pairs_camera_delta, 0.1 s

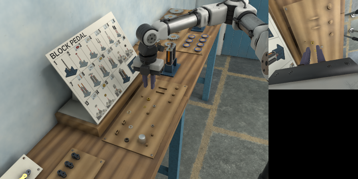R 62 -19 937, 7 78 62, 90 22 -38, 21. Camera 643, -7 -79 -61

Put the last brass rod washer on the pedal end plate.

position x=-16 y=+42 z=-12 rotation rx=+0.0 ry=-0.1 rz=+0.0
